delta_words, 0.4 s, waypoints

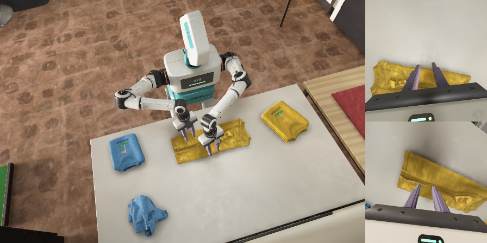R -44 1247 591, 14 96 -22, 85 0 53, 39. L 89 1232 490, 13 97 -20, -85 0 -53, 39. Base. Camera 1344, -6 87 49, 100 7 0

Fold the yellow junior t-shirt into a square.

R left 2 tipaway 0 L left 2 B500500420
